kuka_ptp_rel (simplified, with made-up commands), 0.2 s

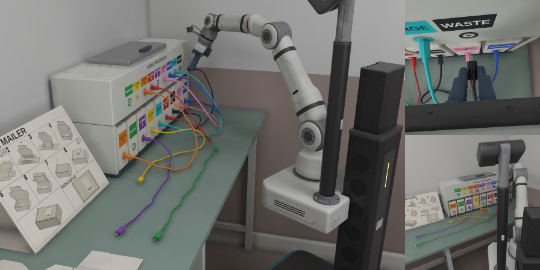R joints 8 31 63 17 65 -41, 752 -37 246, 39 21 -90, 48 -88 0, 14. Torso joints 345. Base. Camera -762 1444 713, 65 -67 -35, -71 -70 0

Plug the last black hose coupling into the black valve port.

PTP_REL {A1 -0.60, A2 1.70, A3 -2.75, A4 -0.22, A5 0.96, A6 0.33}
GRIP(0.3)
